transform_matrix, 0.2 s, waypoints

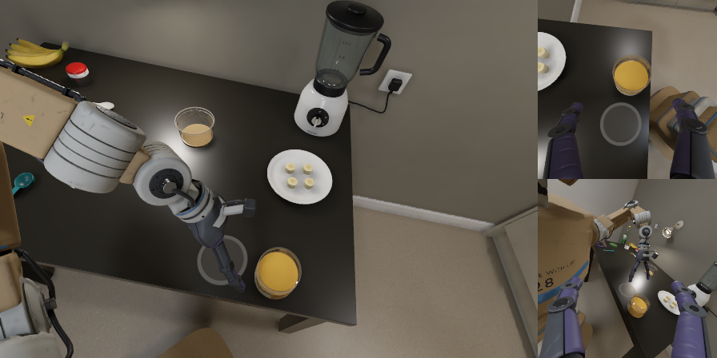R 307 -81 321, -20 96 -19, 91 25 33, 126, tips 0 -74 146, 0 74 147. L 362 241 153, 35 -35 -87, -62 -78 6, 126, tips 0 75 146, 0 -74 147. Camera 256 106 636, 41 40 -82, 81 -58 12
right matrix: -0.369 0.908 -0.198 0.307 0.109 0.254 0.961 -0.081 0.923 0.333 -0.193 0.321; gripper: 0.126; thumb: 0.000 -0.074 0.146; index: 0.000 0.074 0.147
left matrix: 0.703 -0.617 0.354 0.362 -0.513 -0.784 -0.349 0.241 0.493 0.064 -0.868 0.153; gripper: 0.126; thumb: 0.000 0.075 0.146; index: 0.000 -0.074 0.147

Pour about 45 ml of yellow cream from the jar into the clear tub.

right matrix: -0.370 0.908 -0.198 0.307 0.108 0.254 0.961 -0.081 0.923 0.334 -0.192 0.320
left matrix: 0.592 -0.706 0.388 0.375 -0.561 -0.707 -0.431 0.234 0.579 0.037 -0.815 0.129
